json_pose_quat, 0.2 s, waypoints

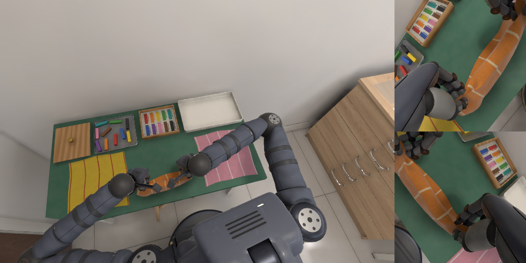R 344 49 95, -26 -11 -96, 90 35 -28, 1, tips 16 42 122, 20 58 125, 4 58 124, -13 54 122, -27 56 109. L 348 229 81, -25 10 -96, -89 36 27, 0, tips 15 -42 122, 22 -57 125, 4 -58 125, -13 -54 122, -28 -55 110. Base. Camera 110 106 924, 45 -16 -88, -28 -96 3
{"right": {"position": [0.344, 0.049, 0.095], "rotation": [0.076, -0.559, -0.817, 0.117], "gripper": 0.001, "thumb": [0.016, 0.042, 0.122], "index": [0.020, 0.058, 0.125], "middle": [0.004, 0.058, 0.124], "ring": [-0.013, 0.054, 0.122], "little": [-0.027, 0.056, 0.109]}, "left": {"position": [0.348, 0.229, 0.081], "rotation": [0.078, 0.554, -0.821, -0.113], "gripper": 0.000, "thumb": [0.015, -0.042, 0.122], "index": [0.022, -0.057, 0.125], "middle": [0.004, -0.058, 0.125], "ring": [-0.013, -0.054, 0.122], "little": [-0.028, -0.055, 0.110]}, "base": [0.000, 0.000, 0.000]}

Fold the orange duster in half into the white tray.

{"right": {"position": [0.343, 0.050, 0.095], "rotation": [0.074, -0.559, -0.818, 0.113], "thumb": [0.017, 0.051, 0.119], "index": [0.020, 0.051, 0.123], "middle": [0.004, 0.056, 0.124], "little": [-0.028, 0.057, 0.109]}, "left": {"position": [0.346, 0.229, 0.081], "rotation": [0.080, 0.554, -0.820, -0.118], "thumb": [0.016, -0.050, 0.119], "index": [0.021, -0.051, 0.123], "middle": [0.004, -0.056, 0.124], "ring": [-0.013, -0.053, 0.122]}, "base": [0.001, 0.000, 0.000]}
